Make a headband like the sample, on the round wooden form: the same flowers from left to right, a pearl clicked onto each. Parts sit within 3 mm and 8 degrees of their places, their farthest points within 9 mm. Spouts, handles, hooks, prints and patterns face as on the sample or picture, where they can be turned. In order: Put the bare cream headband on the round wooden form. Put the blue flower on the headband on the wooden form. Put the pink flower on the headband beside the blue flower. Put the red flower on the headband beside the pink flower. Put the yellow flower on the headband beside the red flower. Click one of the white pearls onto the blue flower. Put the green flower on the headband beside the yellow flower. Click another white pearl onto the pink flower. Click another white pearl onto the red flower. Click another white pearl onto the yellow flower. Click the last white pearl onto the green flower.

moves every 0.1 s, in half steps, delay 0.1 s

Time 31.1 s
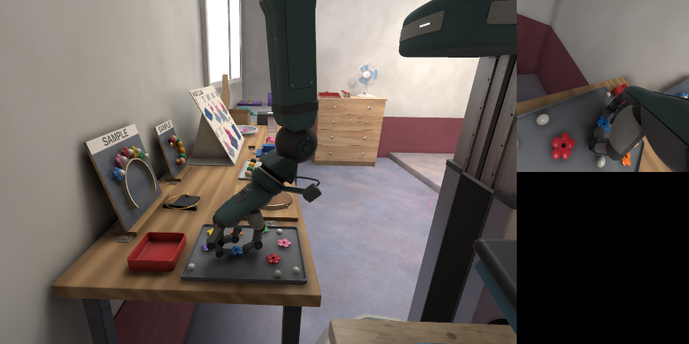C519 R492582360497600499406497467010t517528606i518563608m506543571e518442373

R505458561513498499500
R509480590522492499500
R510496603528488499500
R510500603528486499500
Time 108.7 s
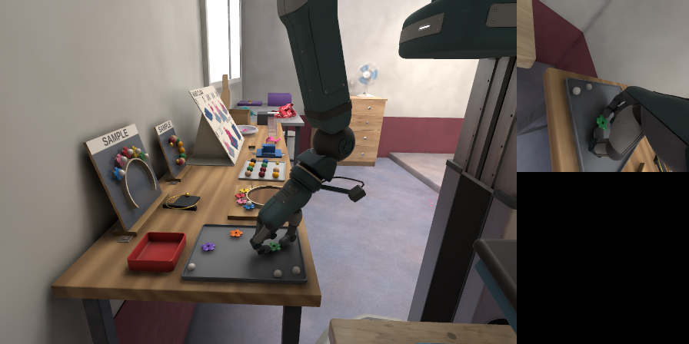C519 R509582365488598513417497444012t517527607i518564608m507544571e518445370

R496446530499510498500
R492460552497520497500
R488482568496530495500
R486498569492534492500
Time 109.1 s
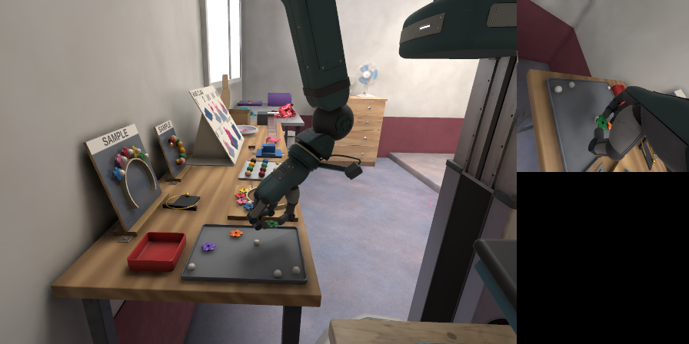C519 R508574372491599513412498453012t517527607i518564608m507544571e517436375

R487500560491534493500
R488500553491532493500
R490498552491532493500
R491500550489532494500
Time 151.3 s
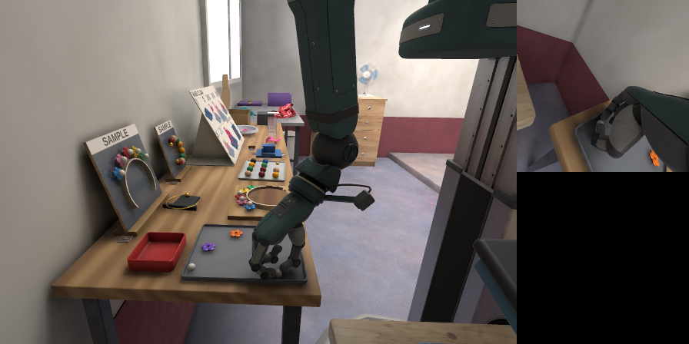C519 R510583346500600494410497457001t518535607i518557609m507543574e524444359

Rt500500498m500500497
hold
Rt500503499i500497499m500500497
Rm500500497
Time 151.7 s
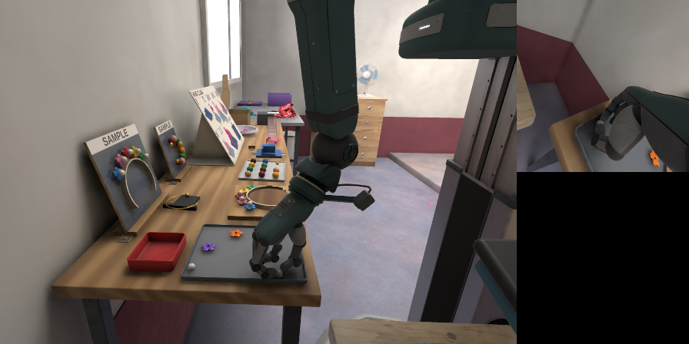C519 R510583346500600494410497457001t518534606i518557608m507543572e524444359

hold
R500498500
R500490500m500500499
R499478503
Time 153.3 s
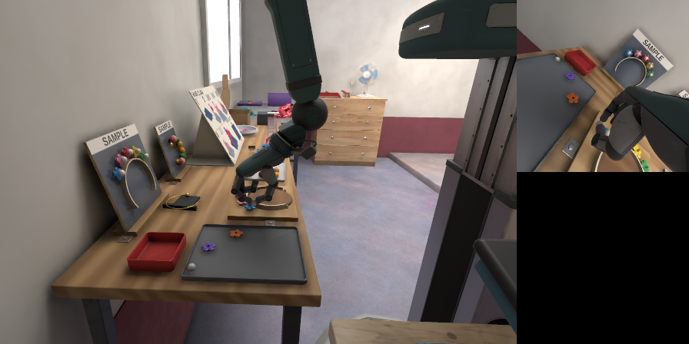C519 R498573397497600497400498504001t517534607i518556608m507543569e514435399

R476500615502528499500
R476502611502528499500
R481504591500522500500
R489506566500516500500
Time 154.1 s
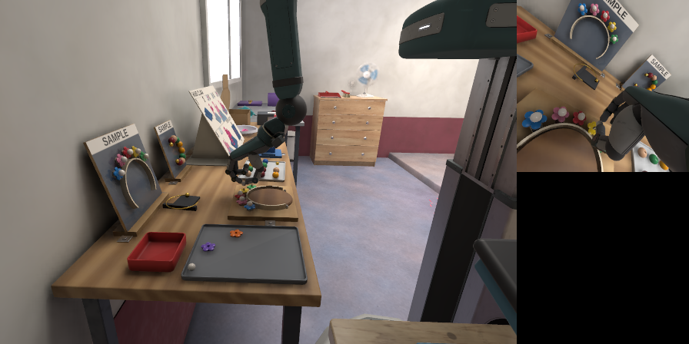C519 R492574426497600499404498529001t517534607i518556608m507543569e517434424

hold
hold
R500500500500500500500
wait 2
R500504500
R498510501
R498512501
R500512500
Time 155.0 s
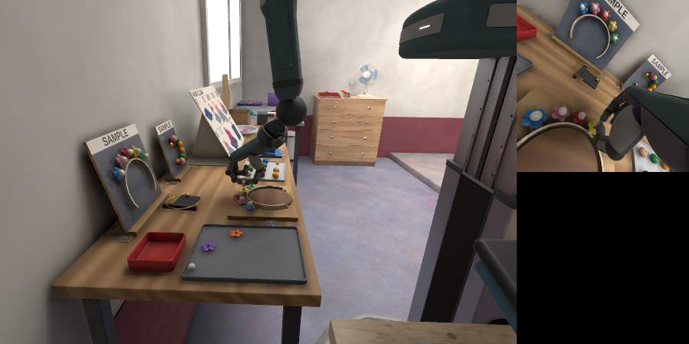C519 R492575427497600499404498529001t517534607i518556608m507543569e516435424

R500510500
R500508500
hold
hold
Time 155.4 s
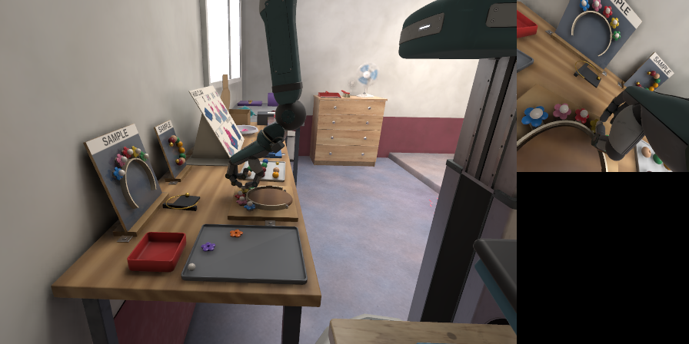C519 R491577427497600499404498529001t517534607i518556608m507543569e516438424

hold
R501502502t501505498i501495497
R502504504t502511494i502490493
R502510504t503518490i504484489m500501498
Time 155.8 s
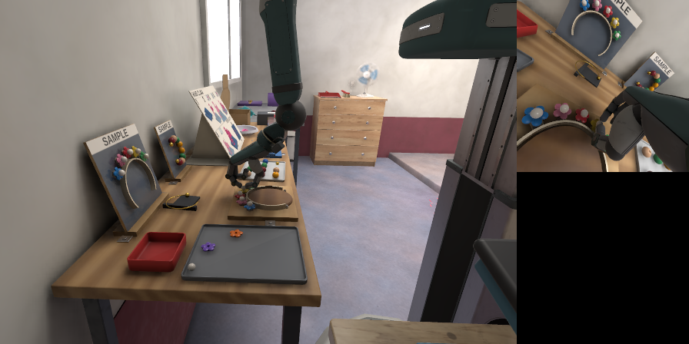C519 R492578427497600499404498529001t517534607i518556608m507543569e516438424

R501518502t503522487i505481486m500500497
R501524502t502522487
R500528500m500500497
R500528500
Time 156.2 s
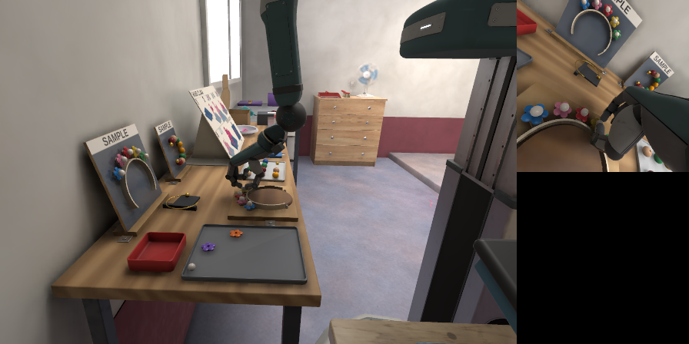C519 R492578427497600499404497529001t519534606i519556607m507544566e516439424

R501524502
R503508501i504481489m500501498
R502490504
R502490504
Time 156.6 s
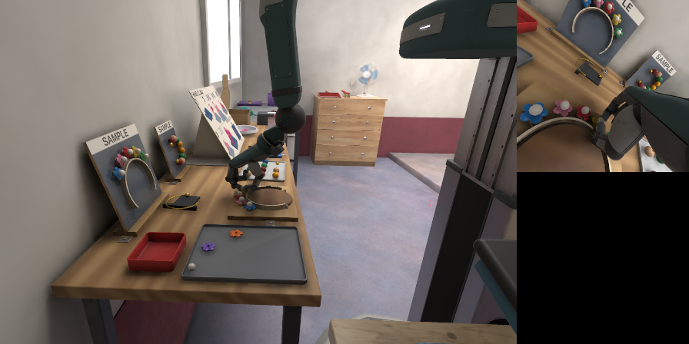C519 R491579427498600499404498529000t519536605i519556607m507544564e516439424

hold
R502498499
R500498500
Rt501516490i503484489
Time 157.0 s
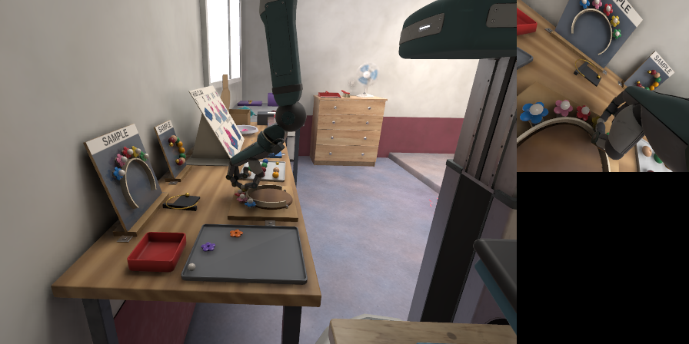C519 R492578427497600499404498529000t519536606i519555608m507545563e516438424

Rt500506497i501493497
Rt500499500i500501500
Rt500497500i499503500
Rt500495500i499505500
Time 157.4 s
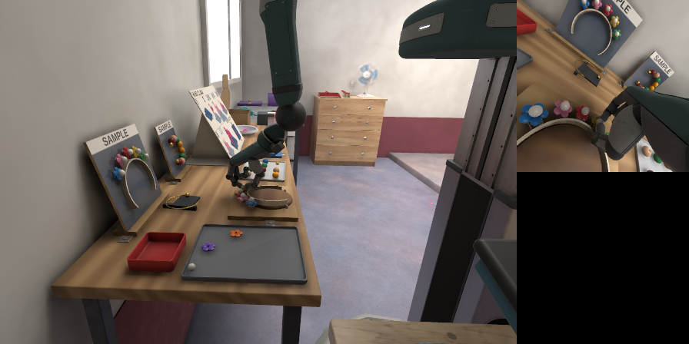C519 R492578427497600499404498529001t518535606i519556608m507545563e516438424

Rt500494500i499507499m500499505
Rt499498500m500498507
Ri500503500m499499509
hold
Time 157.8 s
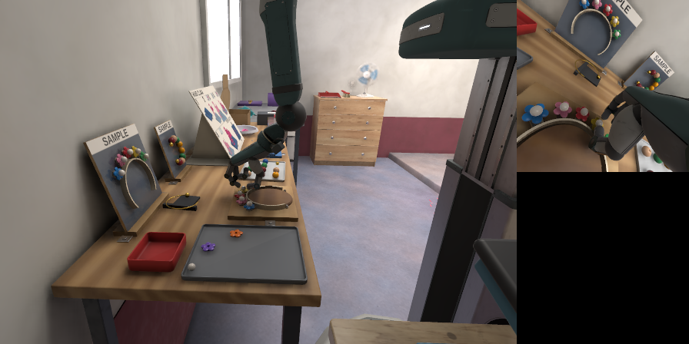C519 R492578427497600499404498529009t518529606i518563608m507544567e516438424

Rm500500504
Rm500500502
Rm500500502
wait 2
R500490500
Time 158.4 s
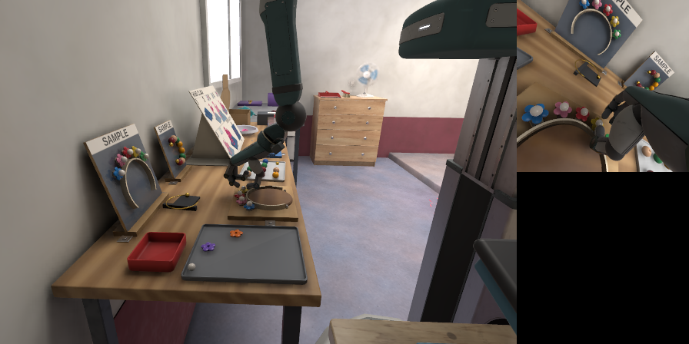C519 R492578427497600499404498529008t518530606i518564608m506543574e516438424

R499480498
R494476476500494500500
R489478450500486500500
R482486423501480502500
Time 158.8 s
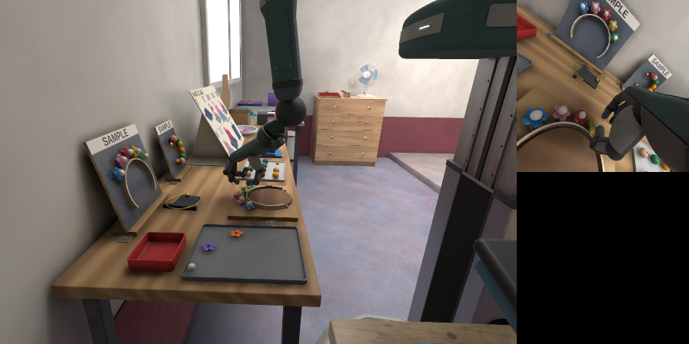C519 R491575425497600499404498528008t518530606i518564608m506543574e516435423

R476496406501474502500
R474500396501472502500
R473500394502472504500
R475500393500472504500
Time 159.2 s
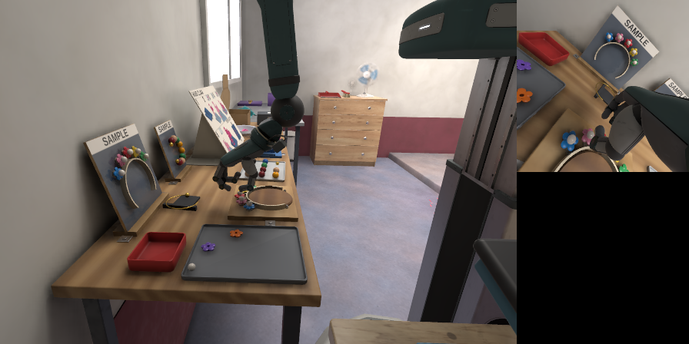C519 R487573408496600499401496511008t518530606i518564608m506543574e514433409

R475500393500472504500
R475500393500474504500
R476500395500474504500
R476500395500476504500
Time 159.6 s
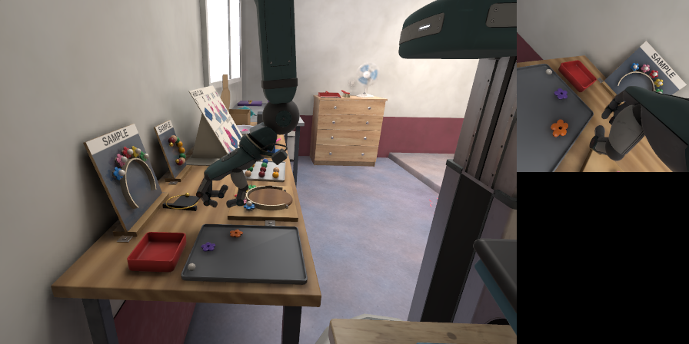C519 R481573386493600499401493491008t518530606i518564608m506543574e514434393

R476500395499478503500
R476500395498478501500
R476500399500480500500
R481502417500484500500
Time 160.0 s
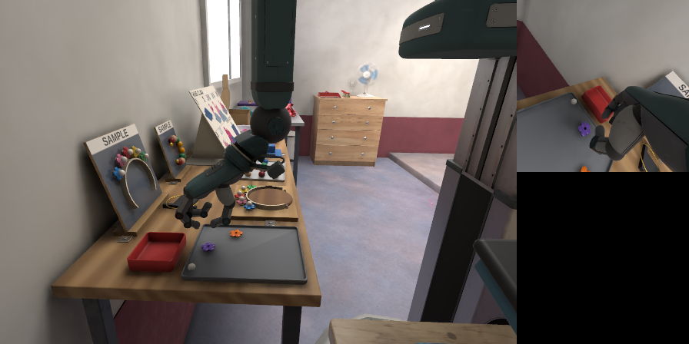C519 R476573364492600498404492474008t518530606i518564608m506543574e516435379

R487504440498490501500
R495504467498494501500
R499502487
hold
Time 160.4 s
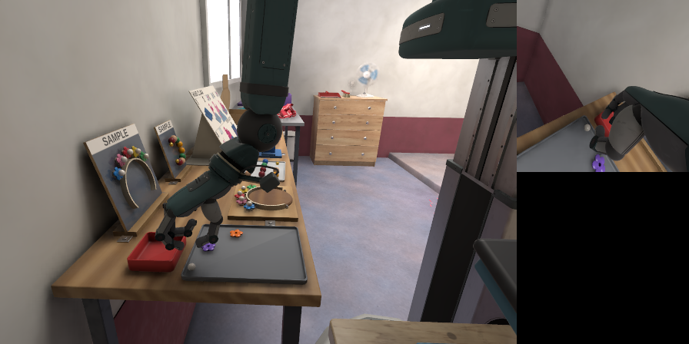C519 R472574351492600497406491466008t518530606i518564608m506543574e518437372

hold
hold
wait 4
R501514497
R502528495
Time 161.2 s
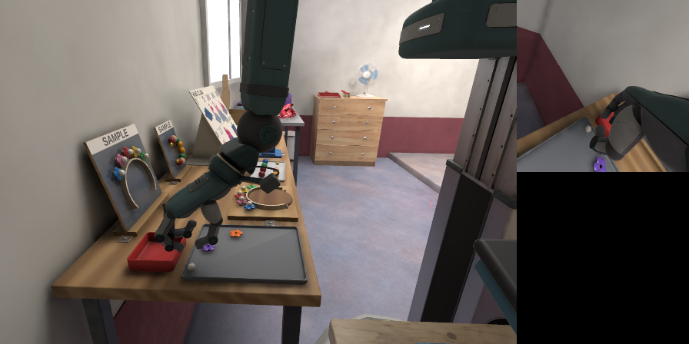C519 R473574351492600497407491465008t518530606i518564608m506543574e518437372

R502536495
R501534497
R500526500
R500516500
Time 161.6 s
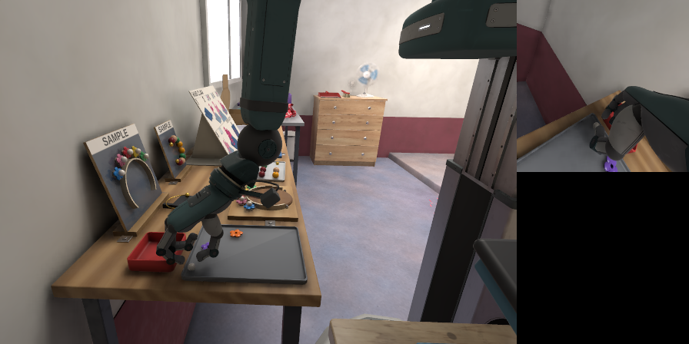C519 R473580350492600497407491465008t518530606i518564608m506543574e518444371

hold
hold
hold
Rt500505500i500495500
hold
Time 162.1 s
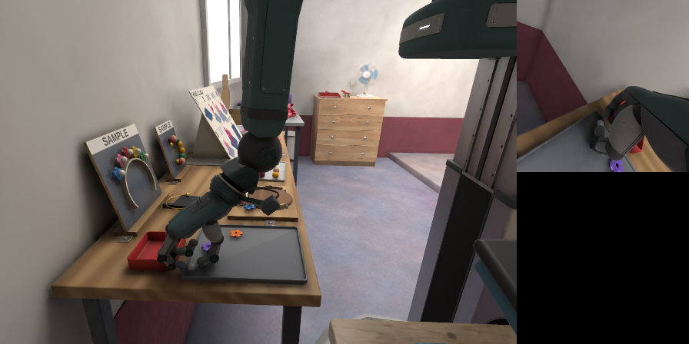C519 R473582350492600497407491465008t518530606i518563608m506543574e518446371

Ri500495500
Ri501495500
Rt500501500i501495500
Rt500497500i500497500
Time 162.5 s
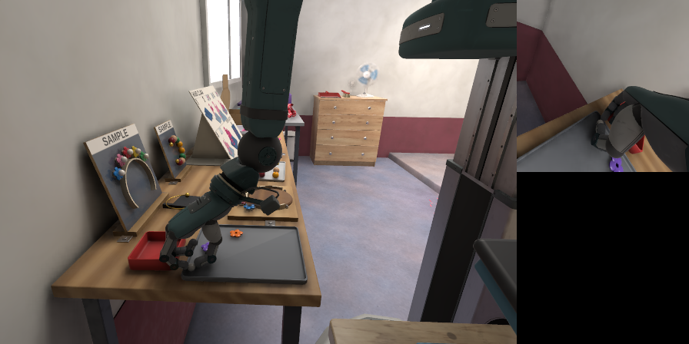C519 R473582350492600497407491465000t518535606i518558608m506543574e518446371

Rt500500499i500499499m500500499
Rm500500497
Rt500502499i500498499
Rm500500497
